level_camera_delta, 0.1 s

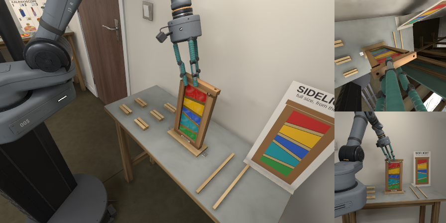R 109 291 530, 27 92 -29, 91 -34 -24, 36. Base. Camera 591, 4 63 77, 100 -7 0

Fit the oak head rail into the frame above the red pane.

R500505500500500500494 B500500500
